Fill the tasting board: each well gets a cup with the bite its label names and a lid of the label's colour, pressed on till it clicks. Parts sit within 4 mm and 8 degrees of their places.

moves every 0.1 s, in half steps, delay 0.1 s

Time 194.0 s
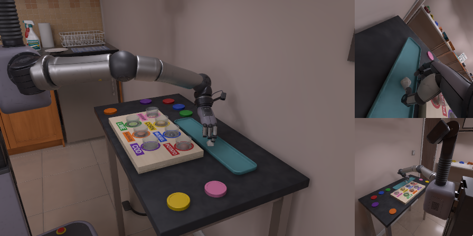C524 R529612461500600500515500401022t514515590i514563592m505536562r492534555e460545452

R500512502
R500512500
R498512500
R498514500
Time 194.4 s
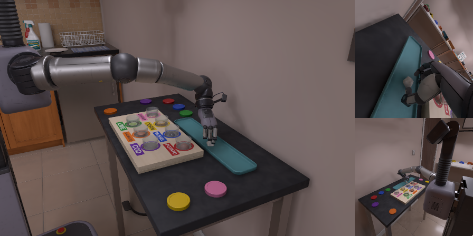C524 R529614462500600500513500401022t514515590i514563592m505536562r492534555e460547454

R498514500
R498514500
R498512500
R496508501
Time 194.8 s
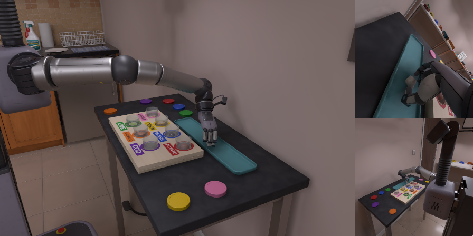C524 R529617461500600500513500401022t514515590i514563592m505536562r492534555e460548454

hold
hold
R498498500
hold
Ri499501500
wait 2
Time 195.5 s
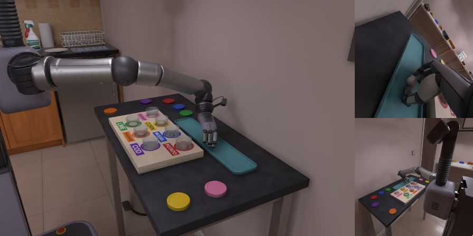C524 R529618461500600500513500401022t514515590i513563591m505536562r492534555e460549454

hold
Rt500505500i500495500
hold
R498496500
Ri501495500
Rt500502500i500495500
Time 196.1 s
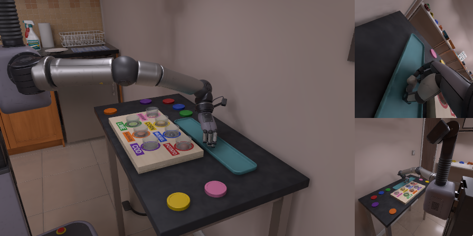C524 R529618461500600500513500401015t514520590i514559591m505536562r492534555e460549454

Ri501495500
Rt500499500i500499500
Rt500501499i500498499m500500499r500500499
Rm500500497r500500498
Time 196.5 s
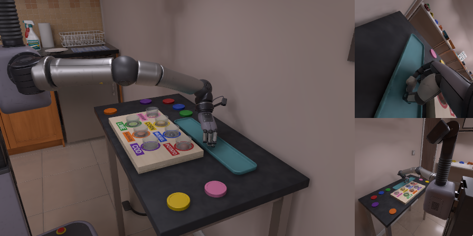C524 R529618461500600500513500401013t514520591i515555592m505536562r492534555e460549454

Rt501503499i501497499
Rm500500497r500500498
Rm500500498r500500498
Rt500502499m500500498
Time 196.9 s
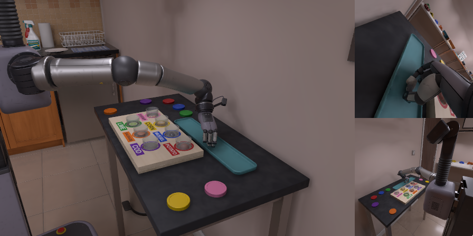C524 R529618461500600500513500401012t514521591i515556592m505537559r492534553e460549454

hold
hold
R496482501
R492462499
R475436495500498500500
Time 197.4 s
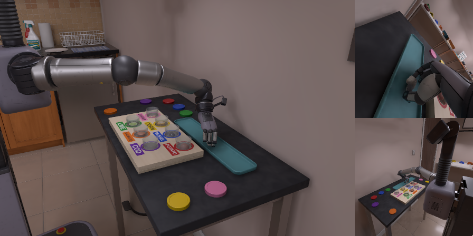C524 R529617461500600500513500401012t515521591i515556592m505537557r492534552e460548454

R449420489
R419424482500496500500
R394442479500496500500
R380466476500494500500
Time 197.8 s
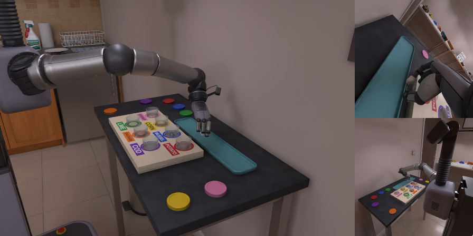C524 R521606460500600500514500401012t515521591i515556592m505537557r492534552e459538445

R373482475
R369492473500494500500
R369496473
R369498473500496502500
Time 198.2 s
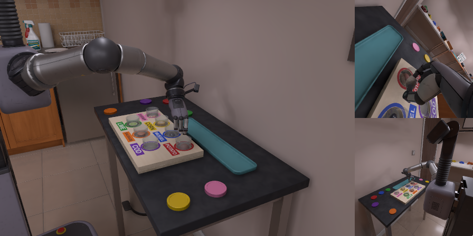C524 R502603455501600500517500402012t515521591i515556592m505537557r492534552e453532427

R371500473500496502500
R388502478500496502500
R409504482498496500500e468524447
R441508489e480514469
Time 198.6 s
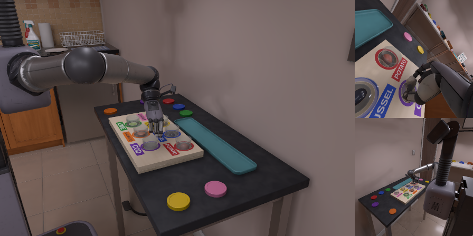C524 R483603451500600501520500402012t515521591i515556592m505537557r492534552e446535412

R469512496
R487510498
R496506501500500502500
hold
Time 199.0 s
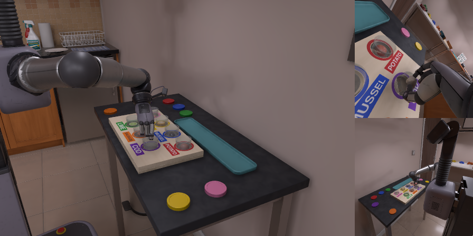C524 R477604450501600500521500402012t515521591i515556592m505537557r492534552e443537409

hold
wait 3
Rt499500499i500498499
Rt500501500i500499500
Rt500498500i500502500
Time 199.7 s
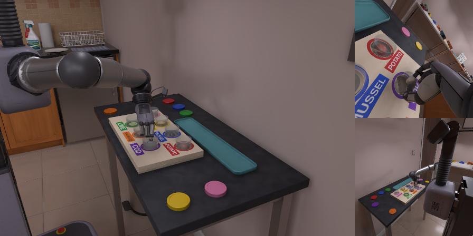C524 R477604450500600500521500402012t514521591i515556592m505537557r492534552e443537409

Rt500497500i500503500
Rt499495500i499507500m500500501r500500501
Rt499497500i499505500m500500503r500500502
Rm500500504r500500503
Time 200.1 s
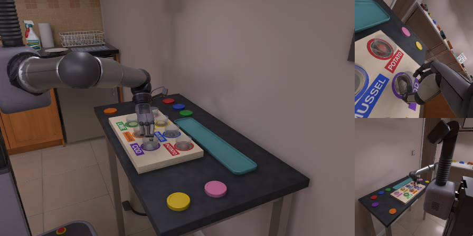C524 R477604450500600500521500402017t514518591i515559592m505537557r492534552e443537409

hold
Rm500500502
Rr500500501
Rm500500501
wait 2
R498478500e496492499
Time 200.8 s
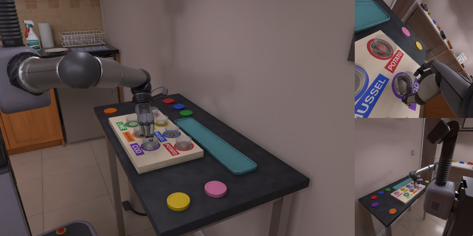C524 R477604450500600500521500402020t513517591i514562592m505536562r492534555e443537409

R497454505500498500500e491480498
R495432527504490501500e492468501
R492426554511478502500e496460513
R487440586513468504500
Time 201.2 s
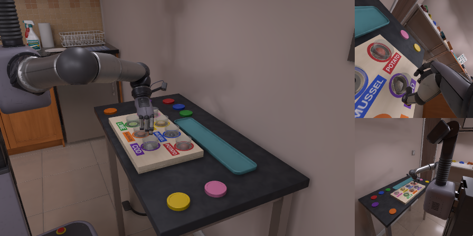C524 R477598452500600501523501403020t513517591i514562592m505536562r492534555e442535408

R484462611515462505500
R483482625516460507500
R482492632516462507500
R483498619516466507500
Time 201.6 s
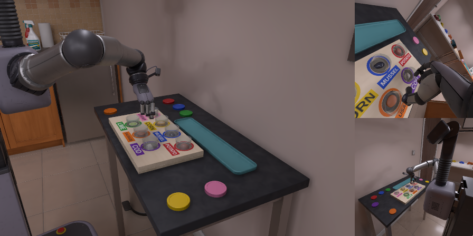C524 R475592468496600508542509410020t513517591i514562592m505536562r492534555e445526416

R484500601513472506500
R488500569509478504500
R492498544507486503500
hold
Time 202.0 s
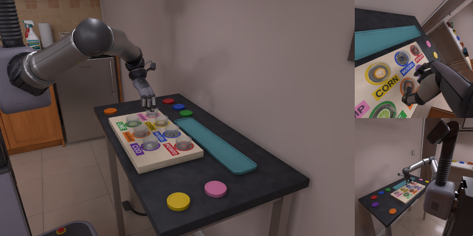C524 R473592484491599514555516418020t513517591i514562592m505536562r492534555e448520427

hold
hold
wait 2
R499482492502504502500
R500466476505508503500
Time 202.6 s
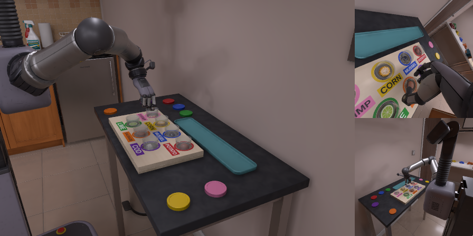C524 R472591486490598515556518419020t513517591i514562592m505536562r492534555e449520429

R505458440509514506500
R507464405512518508500
R510476380516520509500
R509488372516520509500
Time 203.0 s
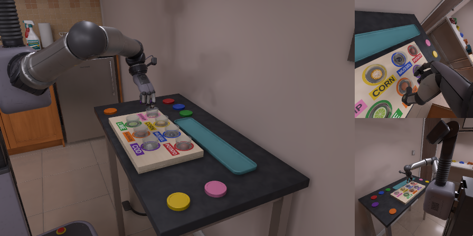C524 R473586478489597519551522417020t513517591i514562592m505536562r492534555e445523419

R505498385514518510500
R503502406512516508500
R502504435
R503502459504508501500
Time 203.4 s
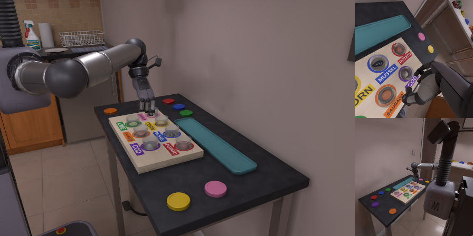C524 R475585459486595529541532415020t513517591i514562592m505536562r492534555e437543400

hold
R501500492500502500500
hold
hold
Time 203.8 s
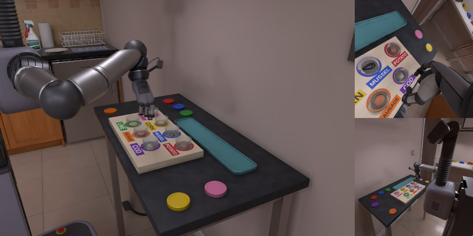C524 R475585454487594532537535414020t513517591i514562592m505536562r492534555e434552398

hold
hold
Rt511506502i499508503m500500505r500500501
Rt531521501i500523506m499509526r500499513
Rt541538491i504545498m498545542r497521540
